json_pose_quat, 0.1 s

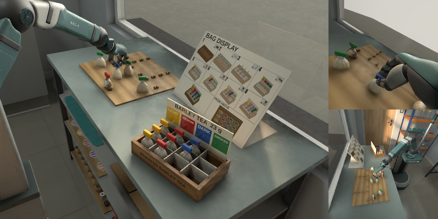R 451 -591 85, 33 -3 -94, 18 -98 10, 11, tips 15 35 123, 21 60 124, 4 62 125. Base. Camera -625 -136 642, 68 -46 -57, -53 -84 5
{"arm": {"position": [0.451, -0.591, 0.085], "rotation": [0.033, 0.981, 0.099, 0.163], "gripper": 0.011, "thumb": [0.015, 0.035, 0.123], "index": [0.021, 0.060, 0.124], "middle": [0.004, 0.062, 0.125]}, "base": [0.000, 0.000, 0.000]}

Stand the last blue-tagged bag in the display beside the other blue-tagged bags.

{"arm": {"position": [0.451, -0.590, 0.084], "rotation": [0.035, 0.977, 0.194, 0.081], "gripper": 0.008, "thumb": [0.016, 0.037, 0.123], "index": [0.021, 0.058, 0.124]}}
